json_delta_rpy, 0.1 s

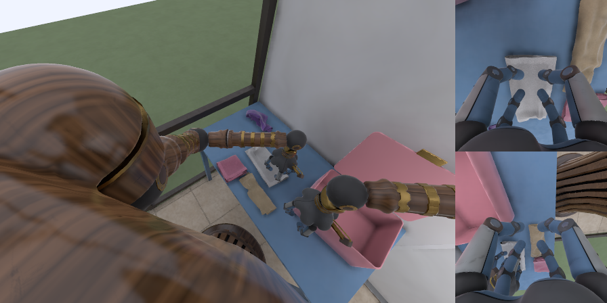R 354 -122 1019, 0 0 -100, -29 96 0, 44, tips 0 -32 179, 32 0 179, 0 32 178, -32 0 179. L 564 38 869, 0 0 -100, -95 -30 0, 48, tips 0 34 179, 34 0 179, 0 -34 179, -33 0 179. Base. Head 35 58. Camera 93 39 1684, 43 31 -85, 57 -82 0

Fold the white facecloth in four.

{"left": {"position": {"x": -1.6, "y": -3.2, "z": -8.9}}}
